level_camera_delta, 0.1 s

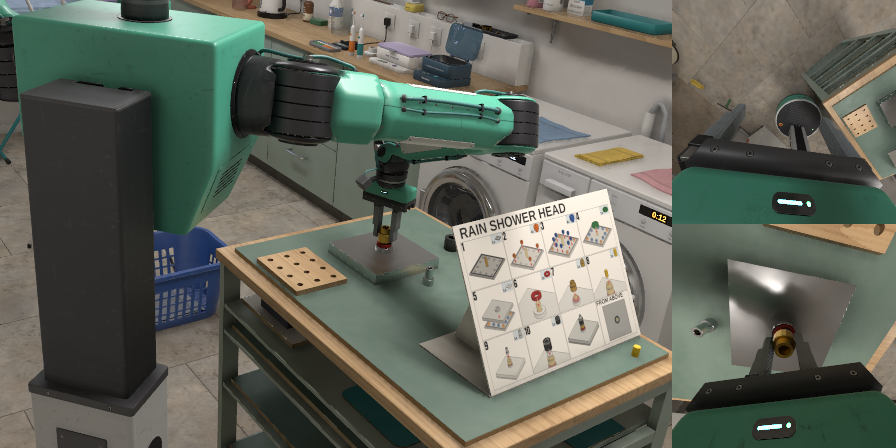R 166 756 1660, 0 100 0, -82 0 57, 31. L -407 431 1857, 0 100 0, 96 0 -27, 110. Base. Camera 837, 3 41 91, 100 -7 0

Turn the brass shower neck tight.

R500500500500552500492 L500500500 B500500500
